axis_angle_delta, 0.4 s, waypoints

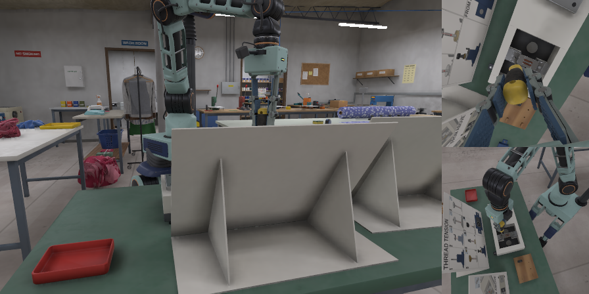R 517 -75 248, 0 -1 -100, -99 -14 0, 31. Base. Camera 960 -654 318, -71 68 -20, 69 72 0

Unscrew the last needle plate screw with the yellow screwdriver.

position: -0.2 0.0 -0.3; rotation: 0.00 0.01 1.00 54.7; gripper: 0.0
base: 0.0 0.0 0.0
